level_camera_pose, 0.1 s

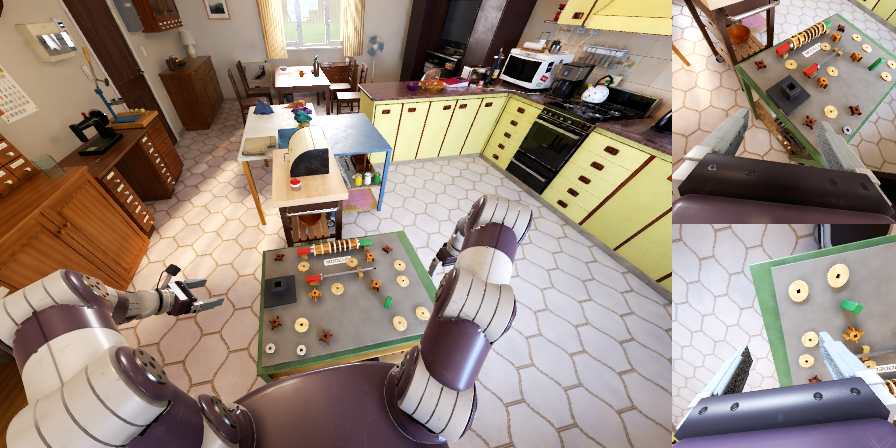R 403 710 467, 1 100 0, -98 1 -20, 94. L -408 668 359, 44 70 56, 78 1 -62, 94. Base. Camera 955, 0 71 71, 100 0 0
R601678367501600500402501480094 L398667340544570556578501438094 B500500500

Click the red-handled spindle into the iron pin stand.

R598680374510599504404511473094
